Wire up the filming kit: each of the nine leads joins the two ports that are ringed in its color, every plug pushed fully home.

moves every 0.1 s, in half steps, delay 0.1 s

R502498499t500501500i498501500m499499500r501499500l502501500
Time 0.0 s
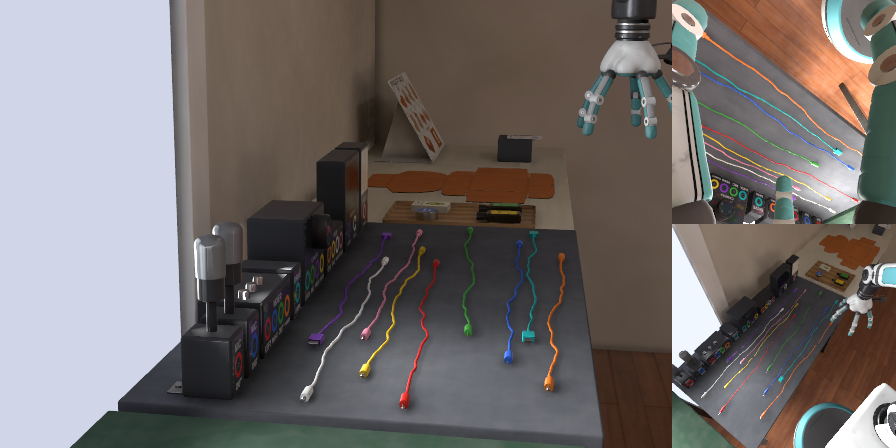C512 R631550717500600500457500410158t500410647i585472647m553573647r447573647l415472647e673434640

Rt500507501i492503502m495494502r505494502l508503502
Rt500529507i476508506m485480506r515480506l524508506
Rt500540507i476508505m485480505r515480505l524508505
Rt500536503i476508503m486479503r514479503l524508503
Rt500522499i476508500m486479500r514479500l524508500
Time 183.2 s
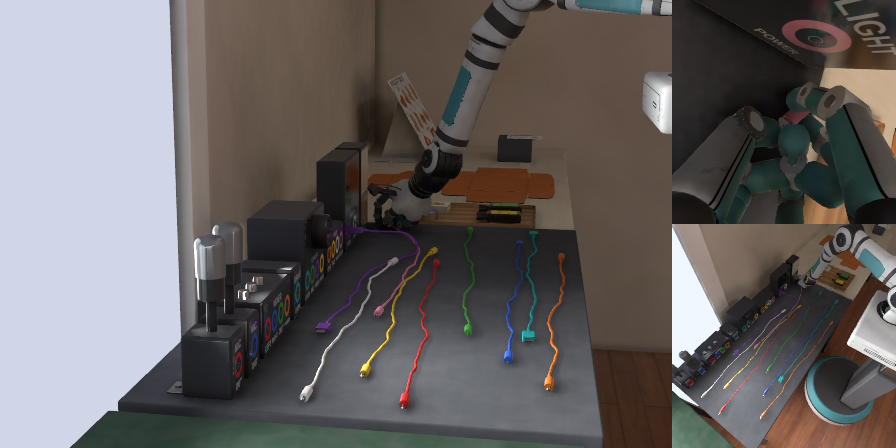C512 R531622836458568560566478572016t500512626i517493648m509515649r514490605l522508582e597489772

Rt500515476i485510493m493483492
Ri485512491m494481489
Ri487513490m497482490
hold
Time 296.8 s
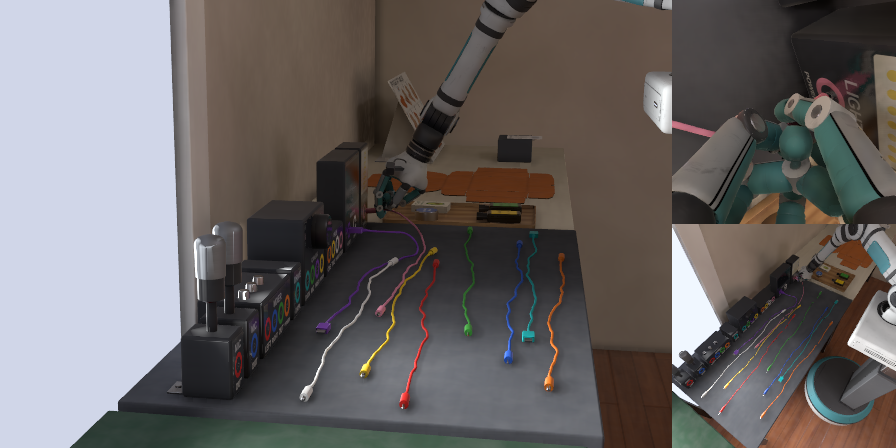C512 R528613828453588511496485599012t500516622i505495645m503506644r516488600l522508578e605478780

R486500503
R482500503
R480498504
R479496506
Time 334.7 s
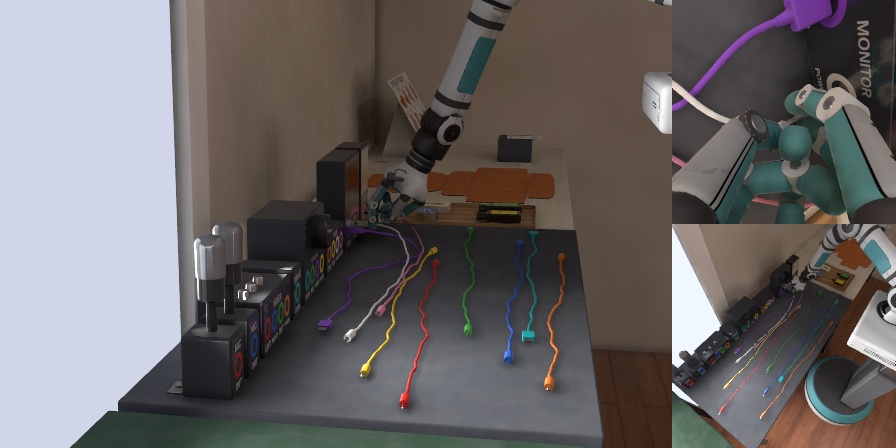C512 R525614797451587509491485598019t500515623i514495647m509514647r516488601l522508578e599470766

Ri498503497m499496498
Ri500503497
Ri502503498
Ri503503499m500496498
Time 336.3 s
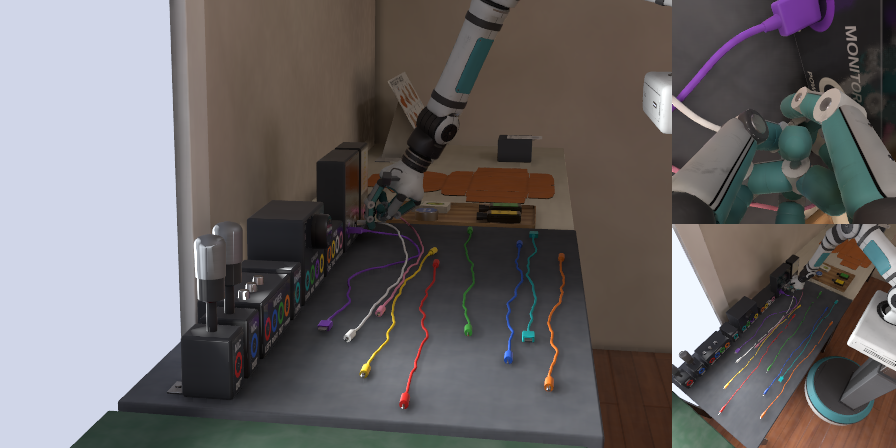C512 R523613797451587509491485598021t500516623i511494646m511517649r516488601l523508578e598471766

Ri512506504m507497500
hold
Ri495501500m492493496
Ri490503498m490491498
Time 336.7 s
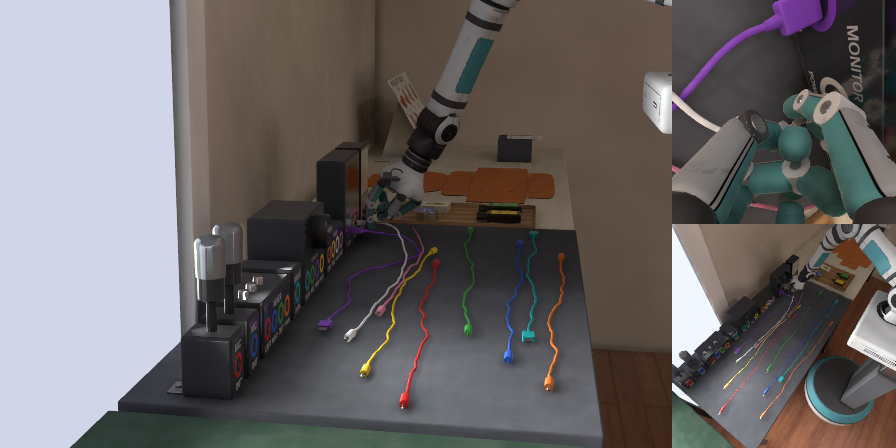C512 R523613797451587509491485599026t500516622i511496647m517520651r516488600l523508578e598471766

Ri490503498
Ri491506497m494492498
Ri495508498
Ri498509497m496493497
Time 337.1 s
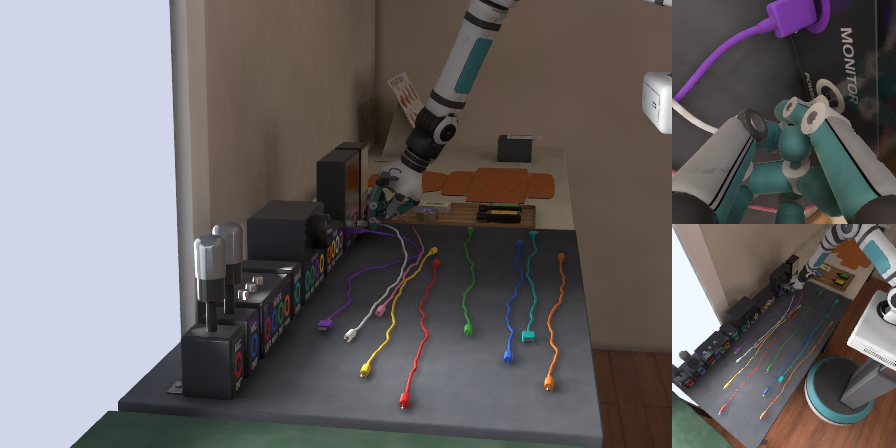C512 R523613797451587509491485598022t500515622i504496647m510518651r516488600l523508578e598471766

Ri504510498
hold
hold
hold
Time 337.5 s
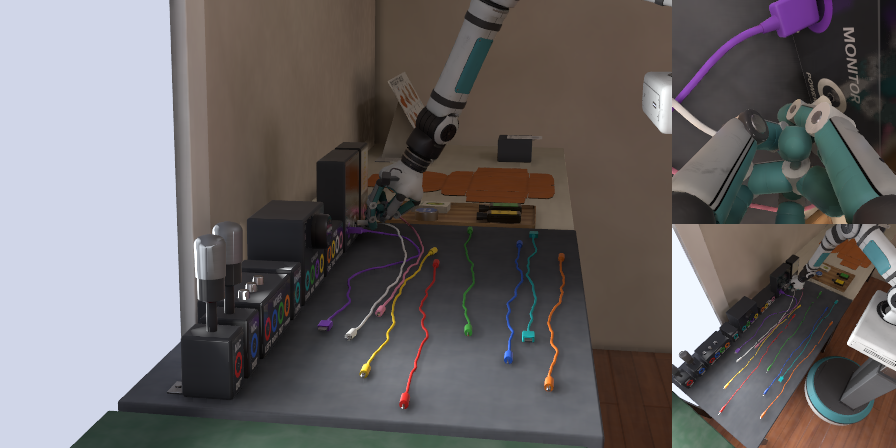C512 R523613797451587509491485598022t500516622i505500645m509519651r516488600l523508578e598471766

R498498498
R497496496
R497496493i504497502
R495496493i507495504
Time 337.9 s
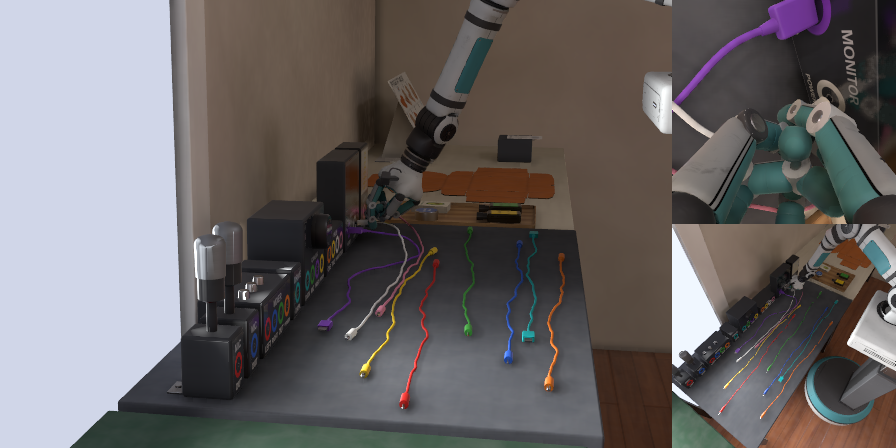C512 R522613796451587509491485599021t500516621i504499645m507519651r516488600l523508578e598471765

Ri510494505
Ri512498505m499494498
Ri511503504m497495498
Ri506509501m495494497
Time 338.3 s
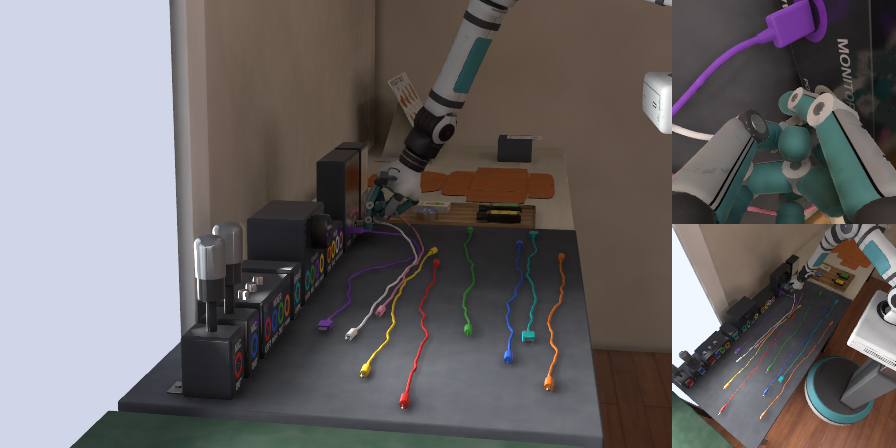C512 R522613796451587509491485598018t500516622i513492649m505514649r516488600l523508578e598471765

hold
hold
R503498504m497495498
R501498506m496494497
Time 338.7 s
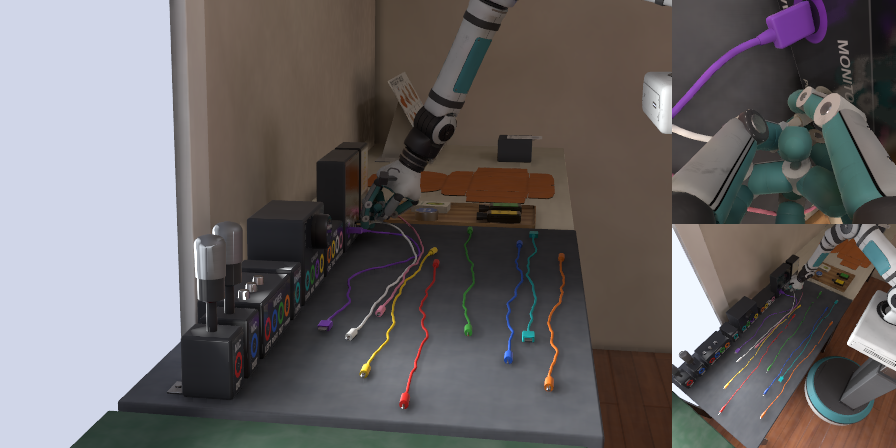C512 R522613796451587509491485598016t500516621i517496650m502512648r516488600l523508577e598471765

R499496506m495493497
R497496507i499505499m495493497
R495496505m494493497
R493496503i501506499
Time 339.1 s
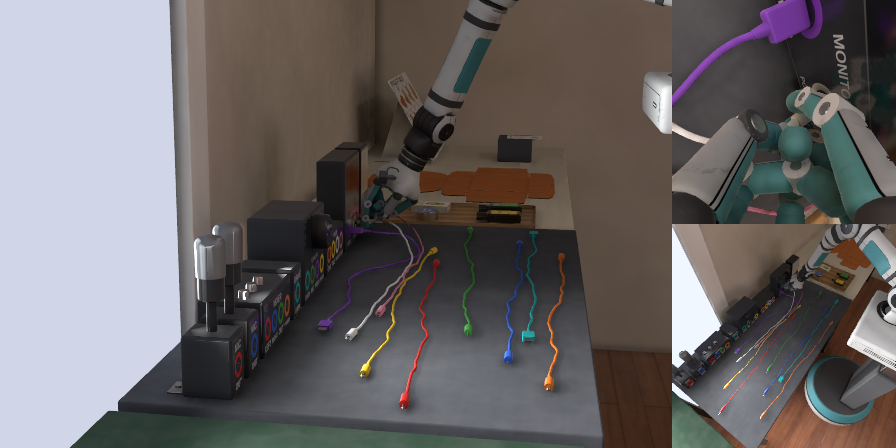C512 R521613797451587509491485598016t500516622i515495650m501511649r516488600l523508577e598471765

hold
hold
hold
Ri510497500m506508501
hold
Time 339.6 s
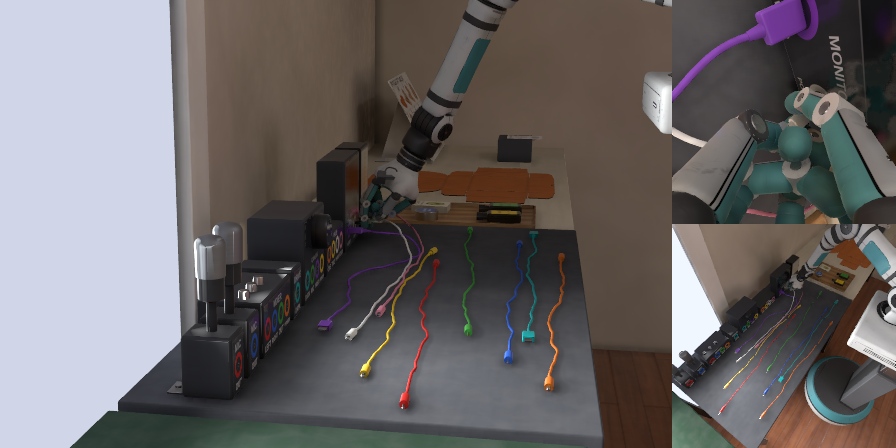C512 R521613797451587509491485598017t500516621i516495649m502513649r516488600l523508577e598471765

Ri510497500m507508501
Ri511497500m507509501
Ri503499500m506505500
Ri500500499m506502499
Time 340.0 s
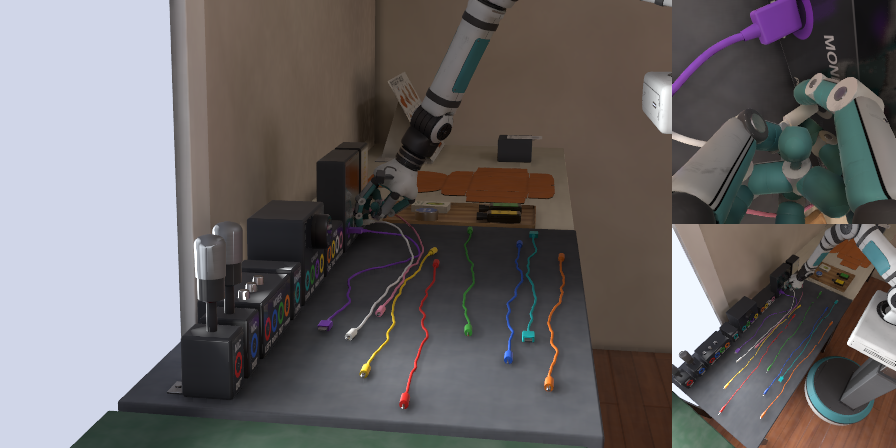C512 R520613798451587509491485598024t500516621i527491649m509521650r516488600l523508577e598471765

Rt500512479m504499498
Ri498501498m503499498
hold
Rm502500499
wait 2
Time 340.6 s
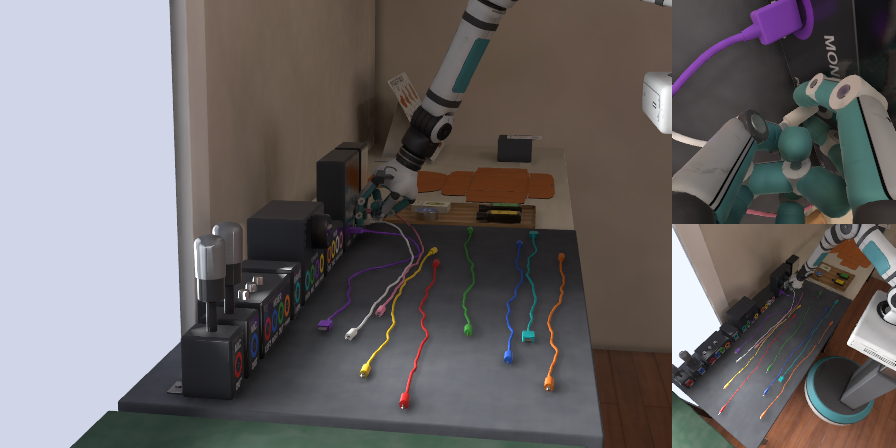C512 R520613797451587509491485598025t500516622i525492647m515521647r516488600l523508577e598471765

R514500499500498498500
R526500499499498496500
R528504499499498496500
R524512496499496496500
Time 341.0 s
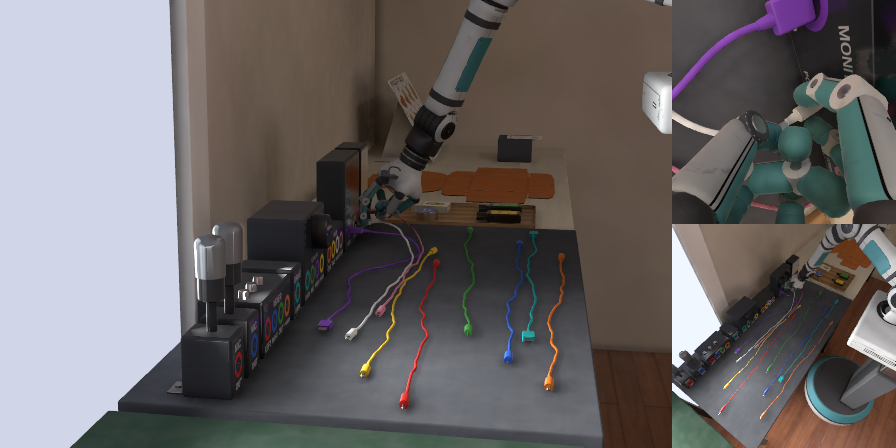C512 R524613797453588508490486598026t500516621i525492647m515521647r516488600l523508577e599470766

R514510497
hold
R502498500
hold
hold
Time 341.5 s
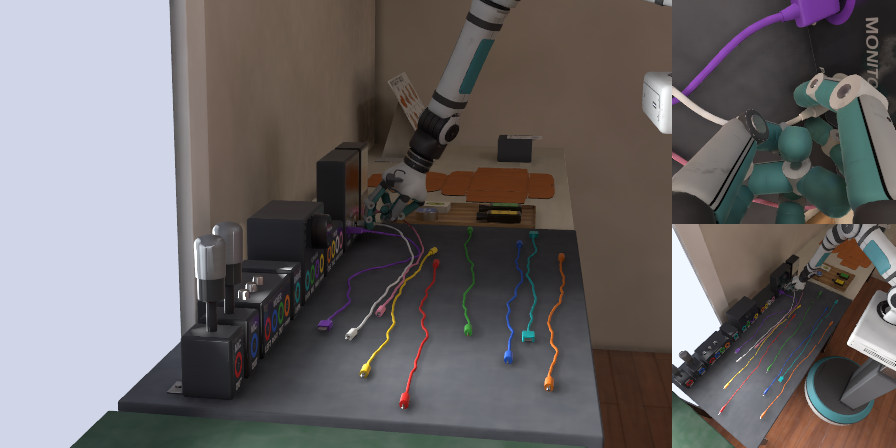C512 R525615797454588507488486598026t500516621i525492647m515521647r516488599l523508577e599471766

R502500498
R501500496
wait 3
Ri491503500m494492500
Ri490503500
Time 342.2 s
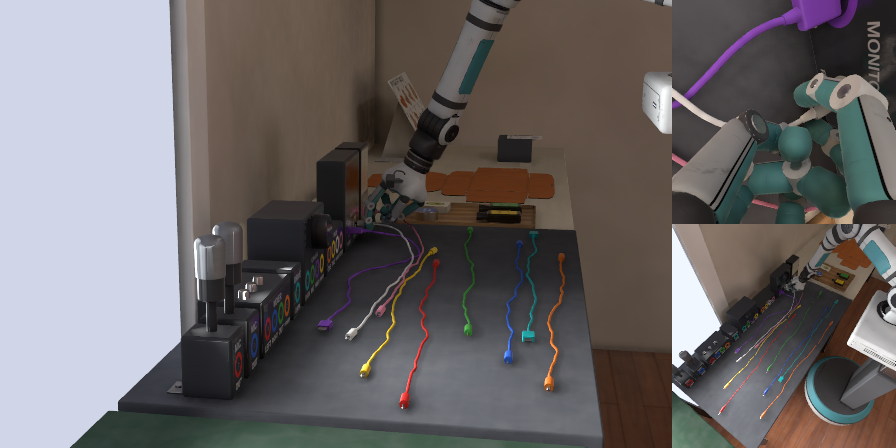C512 R525615797454588507488486598026t500516621i525492647m515521647r516487599l523508577e598471766

Ri490503500m494492500
Ri490503499m494492499
Ri491503499m494492499
Rm496494499
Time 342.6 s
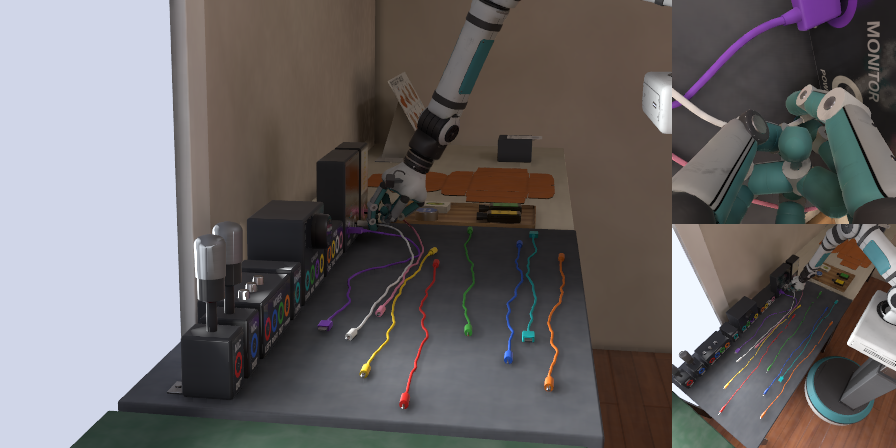C512 R525615797454588507488486598018t500516621i513496647m508511647r516488599l523508577e598471766

hold
hold
hold
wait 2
R498498500
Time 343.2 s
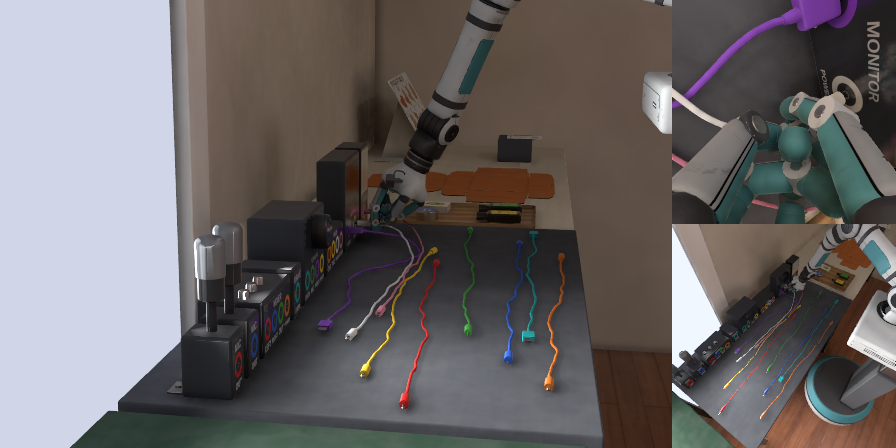C512 R525615797454588507488486598016t500517621i509496647m505509647r516487599l523508577e598471766

R493496503
R489494504
R490494502
R490494500
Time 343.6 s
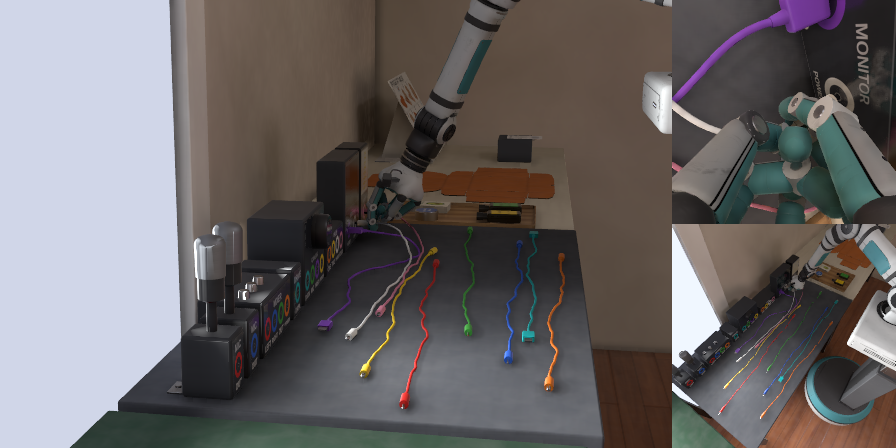C512 R523614797454588507488486598015t500517620i508495647m504508647r516487599l523508577e598471766

R488494502
R490496502
Ri504506501m505497501
Ri507509502m508496501
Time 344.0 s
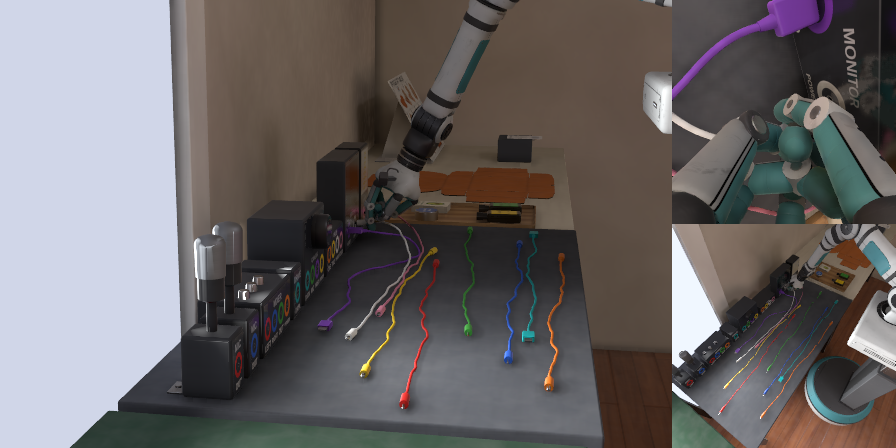C512 R522614798454588507488486598015t500517621i505494645m502508646r517487599l523508577e598472766

Ri510513503m510494501
Ri503514498m504489495
Ri499517494m503486492
Ri498517493
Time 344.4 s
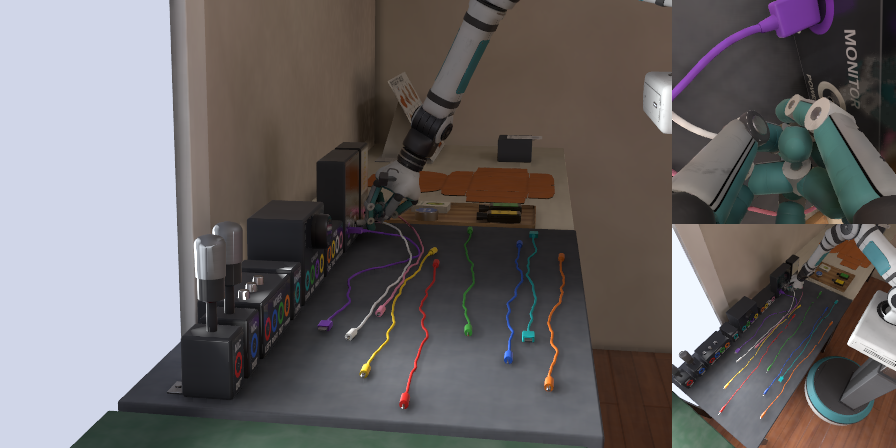C512 R522614797454588507488486598015t500517620i504496645m503508646r516487599l523508577e598472766

Ri496517492
Ri495517491
Ri495517491
hold
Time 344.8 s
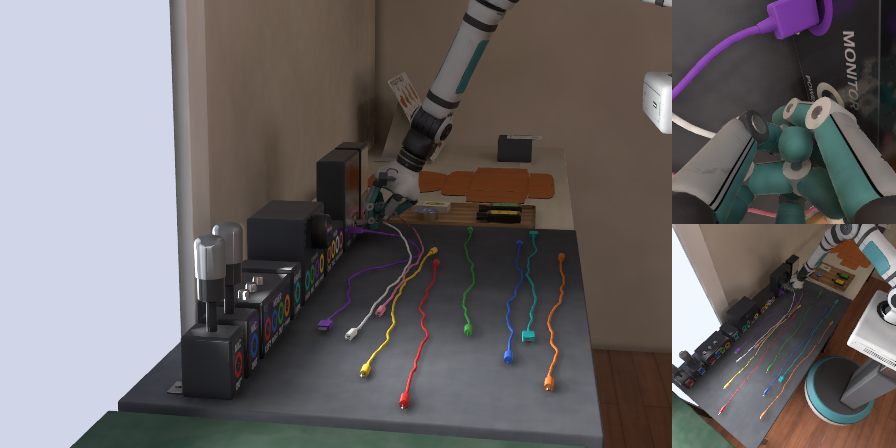C512 R522614797454588507488486598015t500517621i501497641m503508645r517487599l523508577e598472766

hold
hold
hold
R498496500i503501503
